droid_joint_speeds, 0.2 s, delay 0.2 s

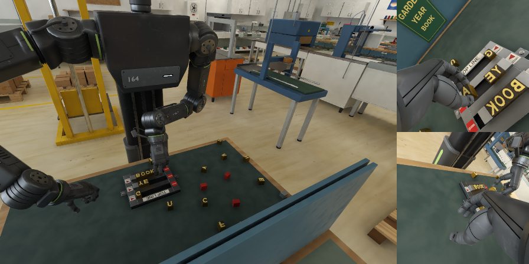R joints 57 74 -108 108 110 -48 -110, 249 -290 928, 0 1 -100, -54 84 1, 38, tips 13 14 105, 20 64 105, 6 65 105, -8 34 56, -18 33 50. L joints -20 10 -61 120 -36 -81 51, 199 -34 930, -11 1 -99, -99 12 12, 19, tips 13 -22 105, 20 -54 105, 5 -54 106, -8 -36 47, -18 -35 43. Torso joints 923. Base. Camera 751 -171 1474, -73 42 -54, 46 88 5

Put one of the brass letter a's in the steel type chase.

[0.00, 0.01, 0.00, 0.01, 0.00, 0.00, 0.00, 0.52, 0.000, 0.000, 0.000, 0.000, 0.000, 0.000, 0.000, 0.000, 0.000, 0.000, 0.000, 0.000, 0.000, 0.000, 0.000, -0.09, -0.06, 0.07, 0.00, -0.04, 0.08, -0.06, 0.94, 0.000, 0.000, 0.000, 0.000, 0.000, 0.000, 0.000, 0.000, 0.000, 0.000, 0.000, 0.000, 0.000, 0.000, 0.000, -0.002, 0.000, 0.000, 0.00]
